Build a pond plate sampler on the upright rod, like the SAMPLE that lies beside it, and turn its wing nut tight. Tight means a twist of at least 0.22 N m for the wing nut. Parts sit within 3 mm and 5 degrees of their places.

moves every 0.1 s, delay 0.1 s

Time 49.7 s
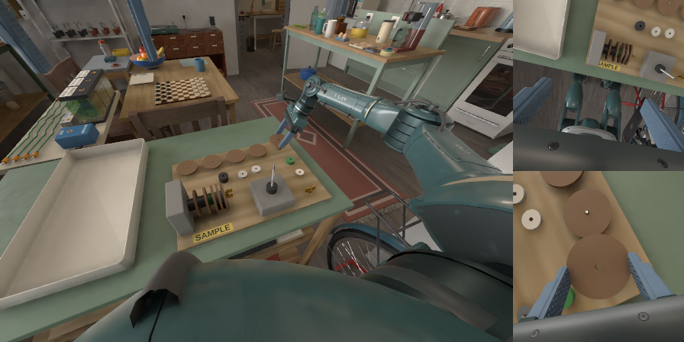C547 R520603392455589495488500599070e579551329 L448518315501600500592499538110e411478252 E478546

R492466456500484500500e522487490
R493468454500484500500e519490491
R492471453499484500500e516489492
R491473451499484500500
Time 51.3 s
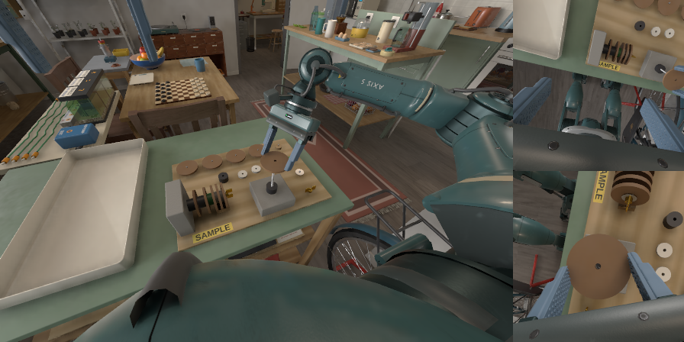C547 R510579335467589468430500572070e595542321 L448518315501600500592499538110e411478252 E478546

R500503501
R500505501
R500505500
R500508500
R500515500
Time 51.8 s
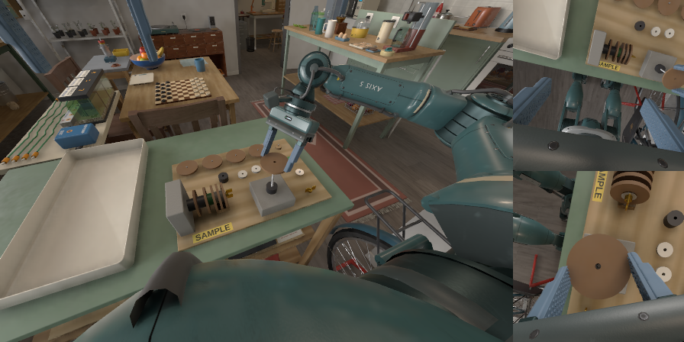C547 R510581335467589468431500572070e595542321 L448518315501600500592499538110e411478252 E478546

R500524500
R500533500
R499536500
R499535500e500508499
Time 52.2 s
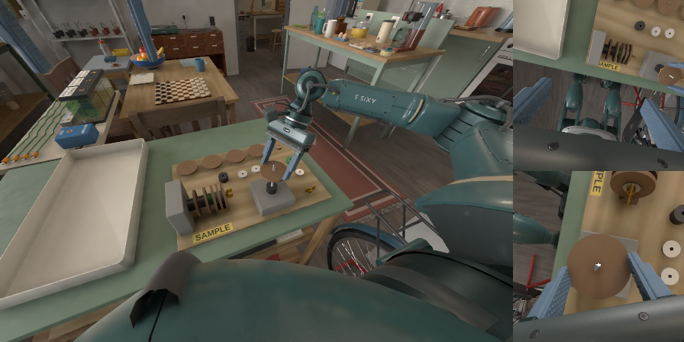C547 R510590335468589468430500572070e595545321 L448518315501600500592499538110e411478252 E478546

R500528500
R500519500
R500511500500500500516
hold
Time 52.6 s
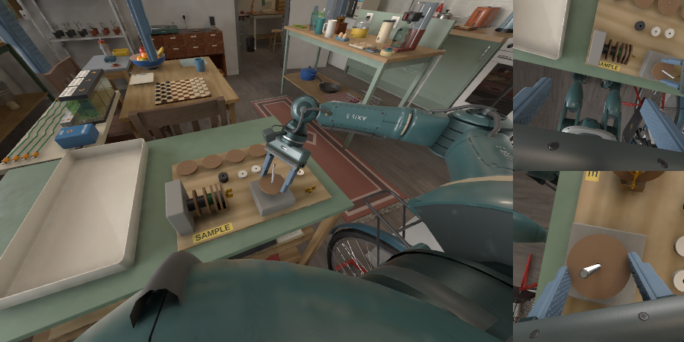C547 R510602335468589468430500572070e595548321 L448518315501600500592499538110e411478252 E478546

R500501500
hold
hold
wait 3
R500487500
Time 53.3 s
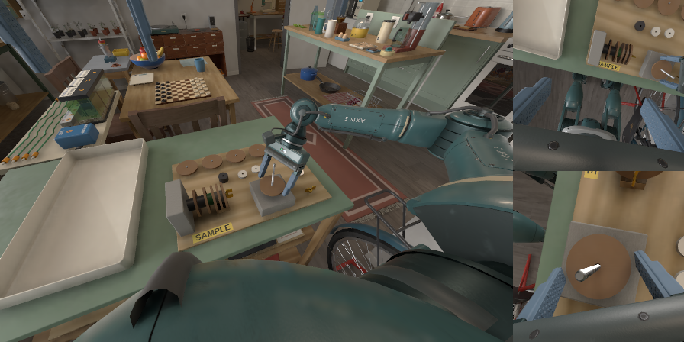C547 R510603335468589468430500572086e595549321 L448518315501600500592499538110e411478252 E478546

R500472500
R500456500
R498448501
R487451506
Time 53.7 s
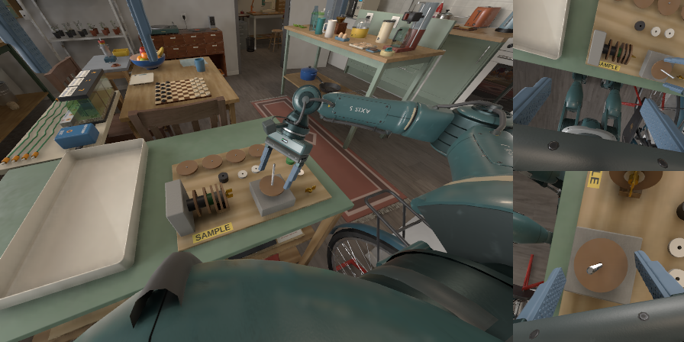C547 R510593335467589468430500572086e595546321 L448518315501600500592499538110e411478252 E478546

R474463512500500500494
R460483517e461493523
R452500521500500500485e454498523
R450515522e452503520
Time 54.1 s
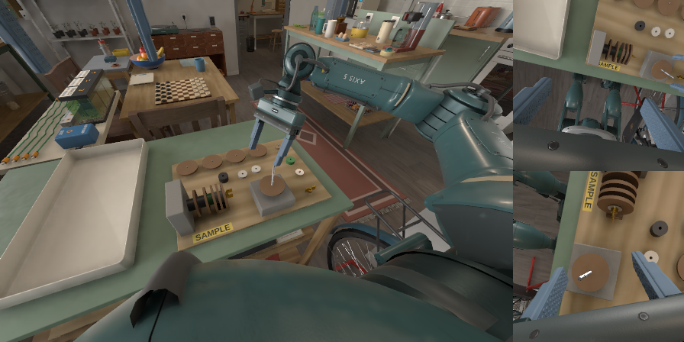C547 R500578340467589468430500572080e585542327 L448518315501600500592499538110e411478252 E478546

R452525521500500500480
R455532520
R459538518500501501488
R467543515
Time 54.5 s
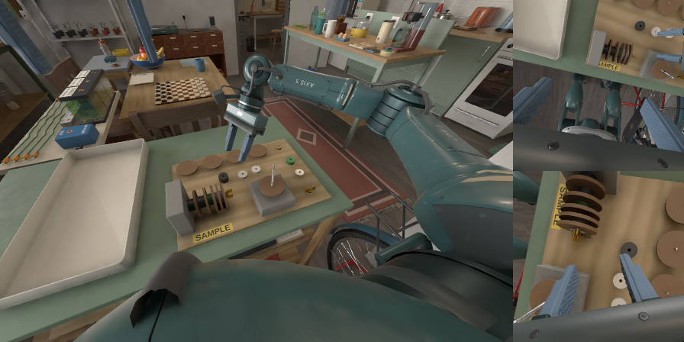C547 R478588349468589468430501572047e561546335 L448518315501600500592499538110e411478252 E478546

R475546511
R484540507
R493530504
R498516502
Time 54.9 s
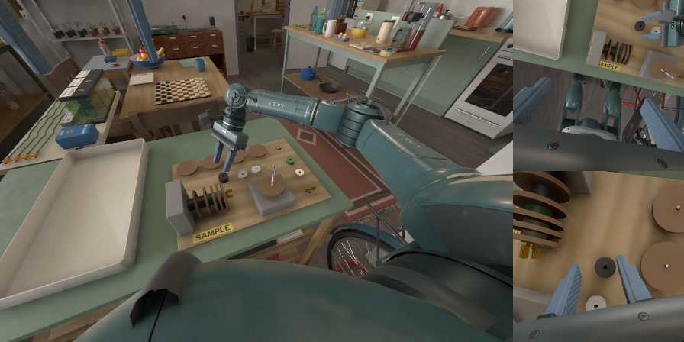C547 R469605353467589468431501572044e552553334 L448518315501600500592499538110e411478252 E478546

R500506500
hold
hold
R501506501
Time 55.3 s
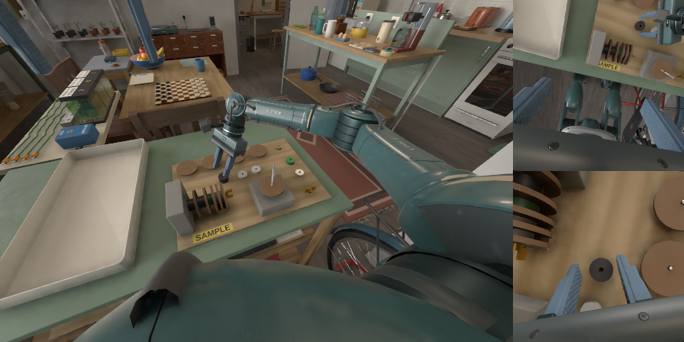C547 R469607354467589469431500572044e552554334 L448518315501600500592499538110e411478252 E478546

R502512502
R502518501
R501519501500500500494
R500516500
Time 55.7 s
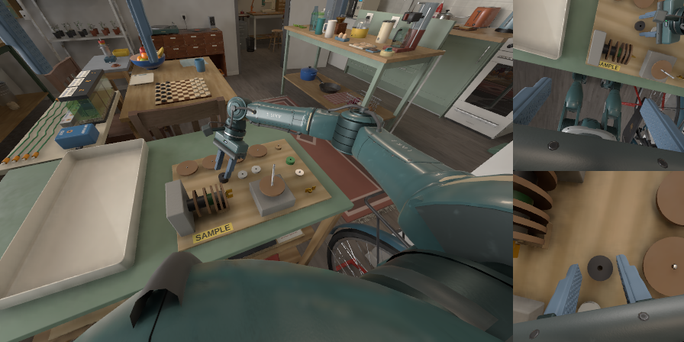C547 R469613354467589468431500572044e552557334 L448518315501600500592499538110e411478252 E478546

R500511500
R500506500
hold
R500500500
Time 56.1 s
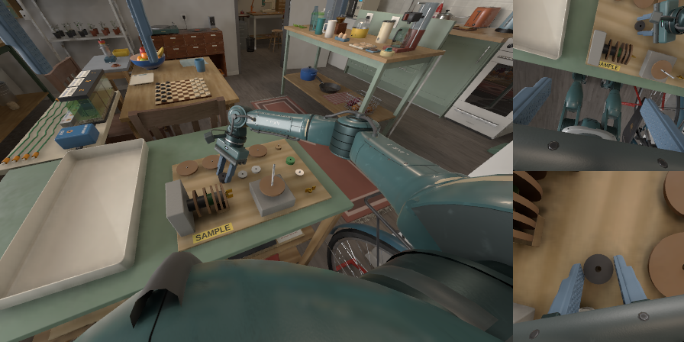C547 R469617354467589468431500572038e551558333 L448518315501600500592499538110e411478252 E478546

R500500500500500500488
hold
hold
hold
hold
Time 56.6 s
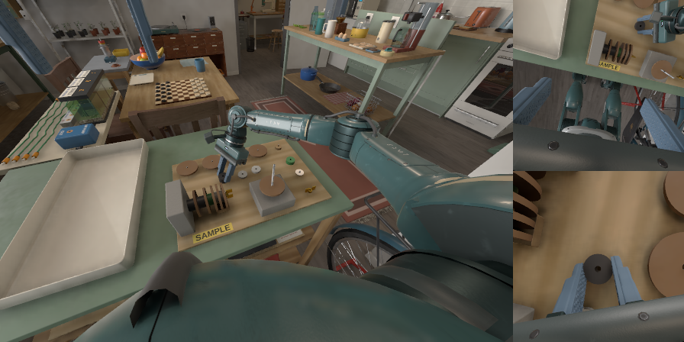C547 R469617354467589469431500572031e551558333 L448518315501600500592499538110e411478252 E478546

R500500500500500500494
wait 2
R501488500
R503476499
R511463496
R520458491
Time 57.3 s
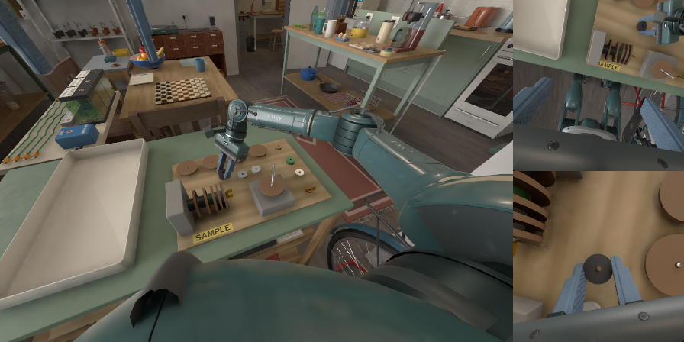C547 R471608353467589469431500572031e554554334 L448518315501600500592499538110e411478252 E478546

R527456488
R530458485
R533461484
R535464483e537481492
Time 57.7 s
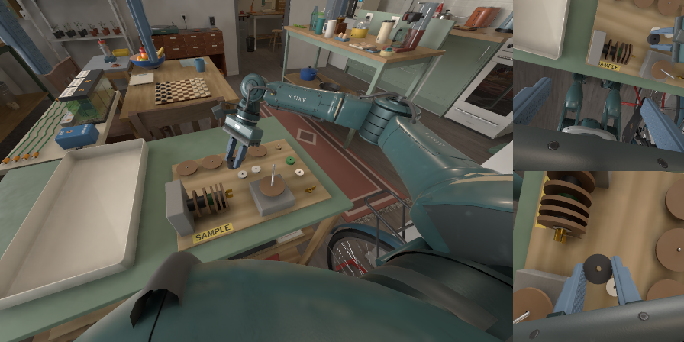C547 R481592348467589469431500572031e565549334 L448518315501600500592499538110e411478252 E478546

R538467482500499500500
R540471481500499499500
R541478480
R540485481
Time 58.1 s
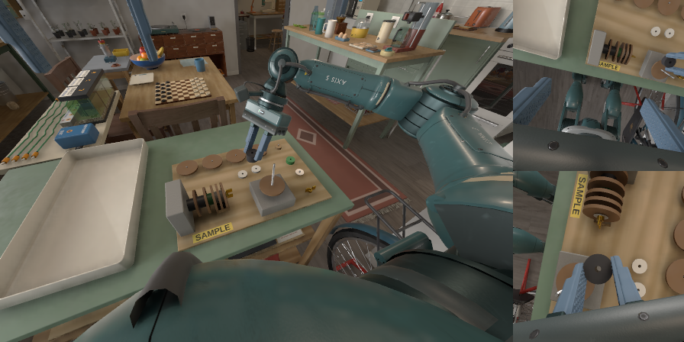C547 R497579341467589469431500572031e581542329 L448518315501600500592499538110e411478252 E478546

R532494485
R523501489
R511504494
hold
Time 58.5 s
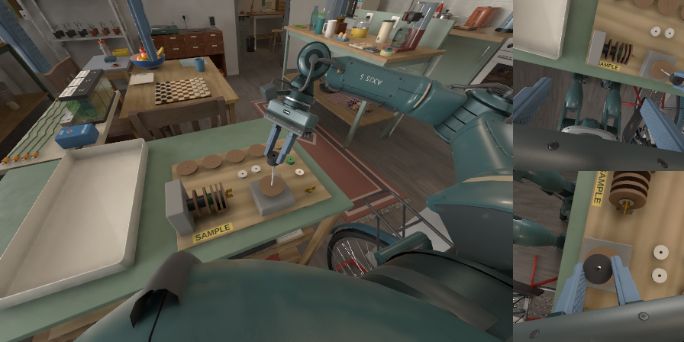C547 R509577335467589468431500572031e594541322 L448518315501600500592499538110e411478252 E478546

R500501500
hold
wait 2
R500501501
R500503501
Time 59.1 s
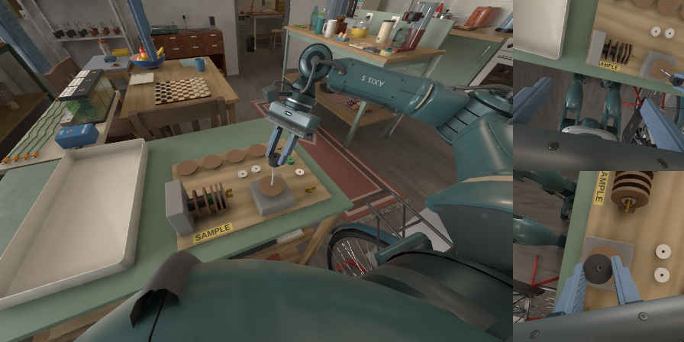C547 R509577335468589468430500572031e594541322 L448518315501600500592499538110e411478252 E478546

R500505500
R500506500
R500511500
R500518500
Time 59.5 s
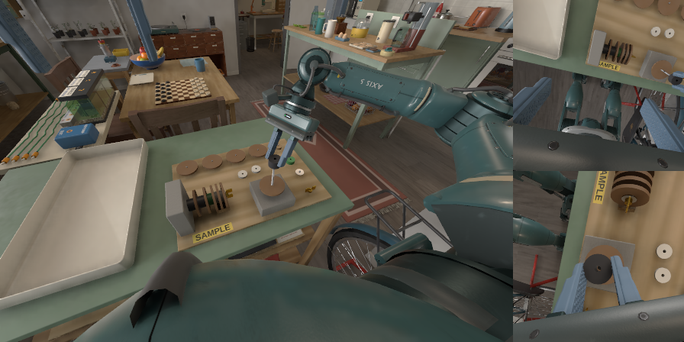C547 R509579335468589468430500572031e595541322 L448518315501600500592499538110e411478252 E478546

R500527500
R500533500
R499534500
R499530500
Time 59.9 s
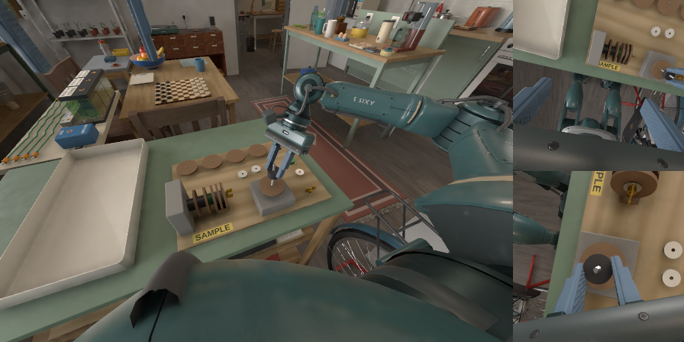C547 R509593335468589468430501572031e595546321 L448518315501600500592499538110e411478252 E478546

R500521500
R500513500500500500513
R500507500
hold
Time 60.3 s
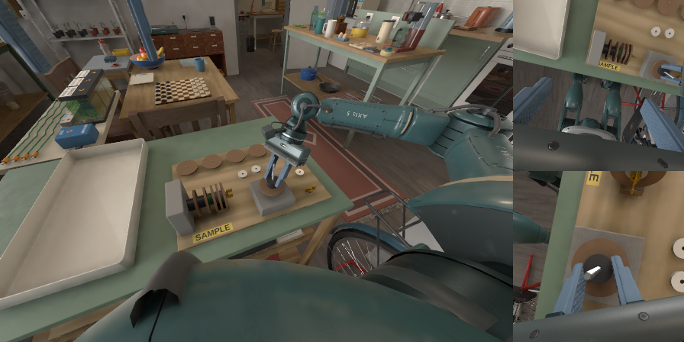C547 R509600335468589468430500572042e595548321 L448518315501600500592499538110e411478252 E478546

hold
hold
hold
R500487501500503500500
R500472501500506500500e505488498
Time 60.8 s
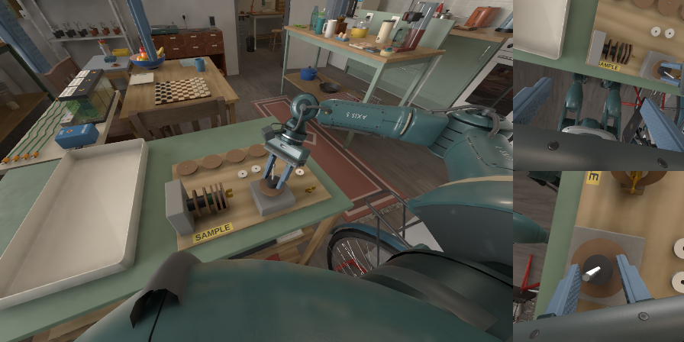C547 R509600335468589468431501572044e595549321 L448518315501600500592499538110e411478252 E478546

R500456501501509500500e505483498
R499448502500510500500e504482499
R498447511500511500500e498482503
R495452523500512500500
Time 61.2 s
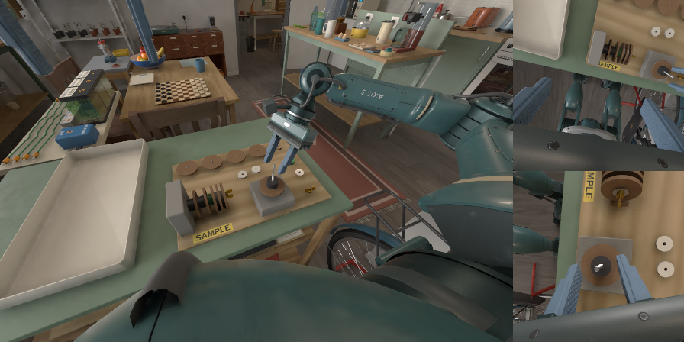C547 R509578337463589474442500582044e596541321 L448518315501600500592499538110e411478252 E478546

R492463537500512500500
R490475548499512500500
R489489555500512500500
R488500557500512500506
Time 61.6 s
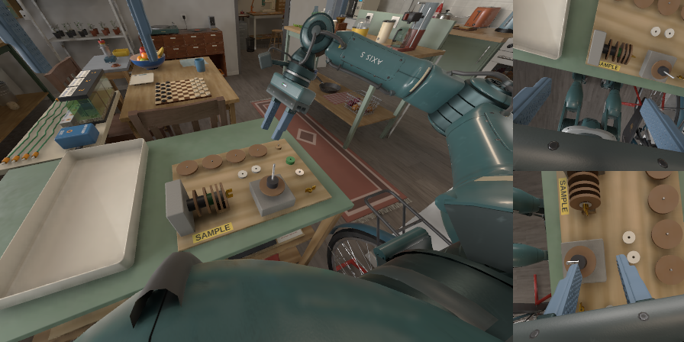C547 R506567353460589479456501590044e590537325 L448518315501600500592499538110e411478252 E478546

R489512556500512500500
R490522553500512501518
R491533547501512500500
R492542541501512500519
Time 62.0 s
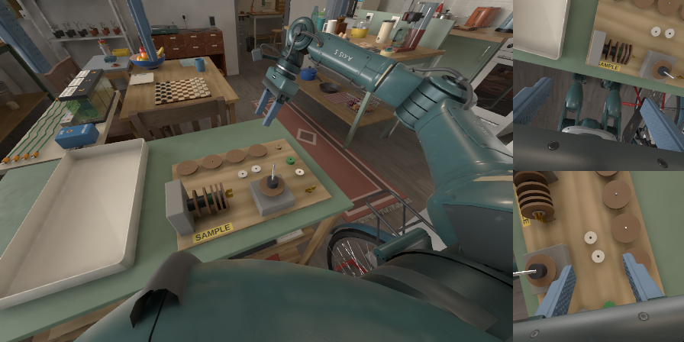C547 R501574377456589487474501596065e576539331 L448518315501600500592499538110e411478252 E478546

R493549533501512500500e484515505
R495554527501513500512e489518502
R497555519501513500500e493519501
R498554512501512500500
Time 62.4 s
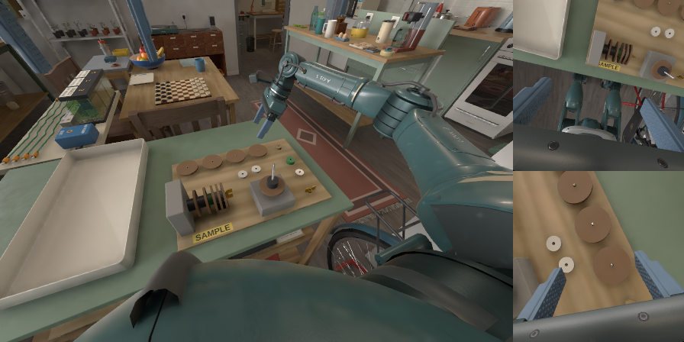C547 R499595389455589495491501600085e570546333 L448518315501600500592499538110e411478252 E478546

R499543506501510500500
R500530503500507500500
R500516501
R500506500500501500500
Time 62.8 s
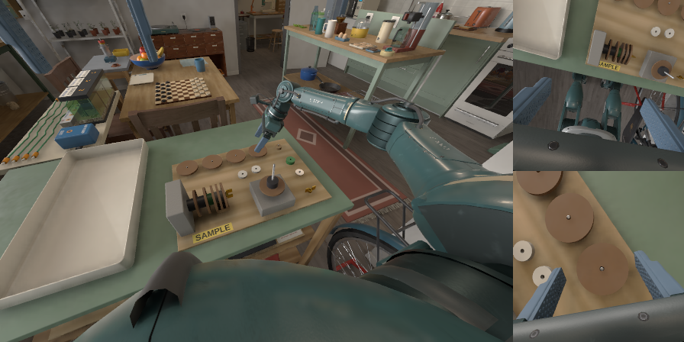C547 R499608391455589500501501600085e570551332 L448518315501600500592499538110e411478252 E478546

hold
hold
R502505500
R504510501
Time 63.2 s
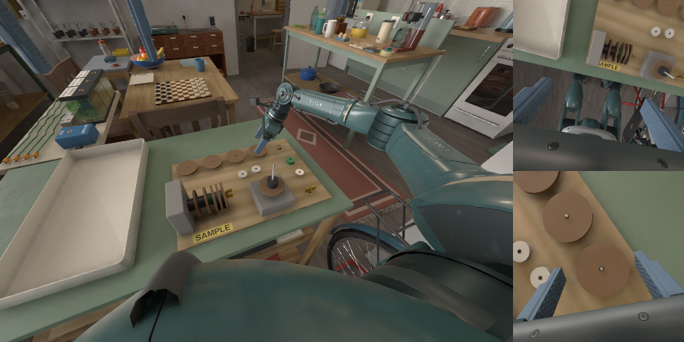C547 R499609391455589500502500600085e570552332 L448518315501600500592499538110e411478252 E478546

R504514501
R502516500500500500491
R500514500
R500510500
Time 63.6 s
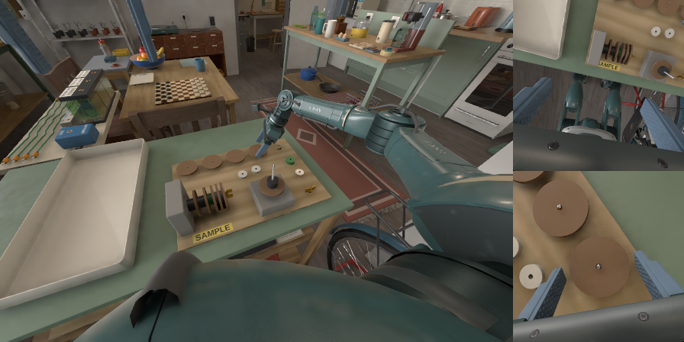C547 R500614391455589500502500600080e570554332 L448518315501600500592499538110e411478252 E478546

R500505500
hold
hold
R500500500500500500489
hold
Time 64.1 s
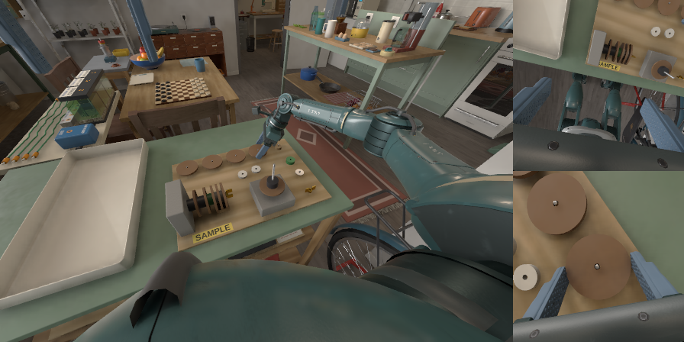C547 R500616391455589500502500600076e569555331 L448518315501600500592499538110e411478252 E478546

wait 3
R500500500500500500494
hold
hold
R500486498500497500500
R501472495500492500500
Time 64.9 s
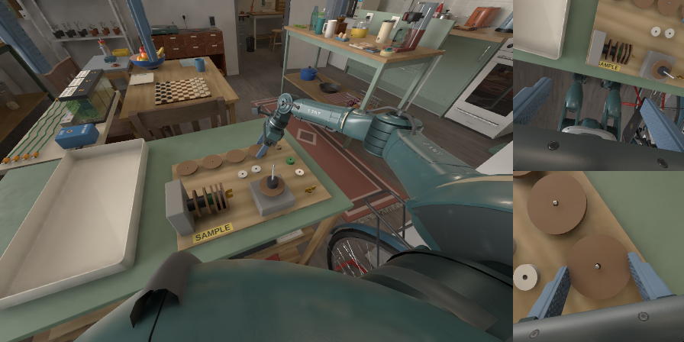C547 R500616391455589500502500600070e569555331 L448518315501600500592499538110e411478252 E478546

R502458485501487500500
R505453474500484500500
R507452465500482500500
R508456459500481500500
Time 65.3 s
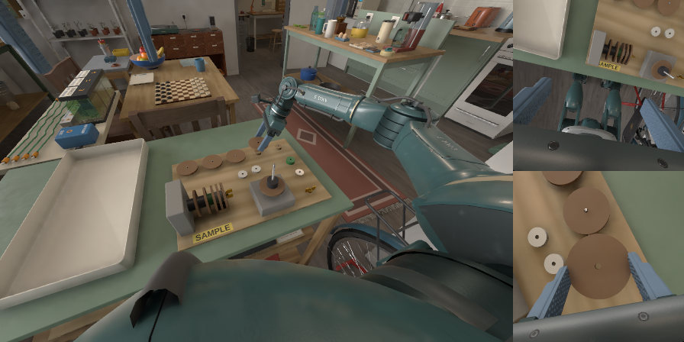C547 R501601385455589494486500599070e574549331 L448518315501600500592499538110e411478252 E478546

R508462454500482500500
R509466451499482500500
R510473447499481500500
R511479445499481500500
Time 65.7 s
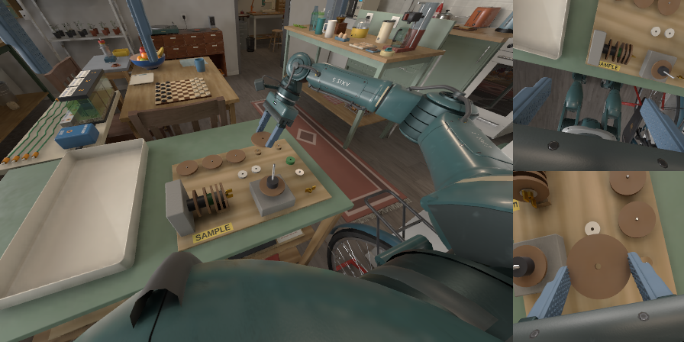C547 R504585367458589483461499592070e584544328 L448518315501600500592499538110e411478252 E478546

R511488443499482499500e521494488
R511495445499482499500
R509500456500485500500
R506503469499489500500
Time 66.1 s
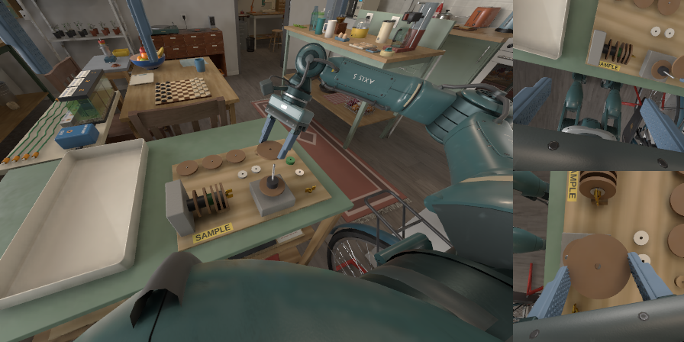C547 R509579341465589471436500577070e594542322 L448518315501600500592499538110e411478252 E478546

R503503484499494500500
hold
hold
hold
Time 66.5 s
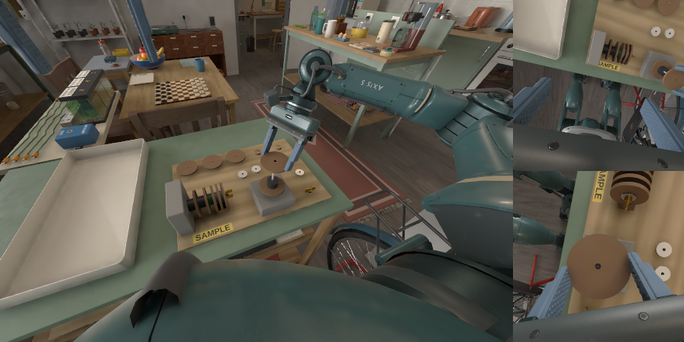C547 R510580336467589468431500572070e595542321 L448518315501600500592499538110e411478252 E478546

R499502500
R499504500
R500506500
R500507500
R500514500
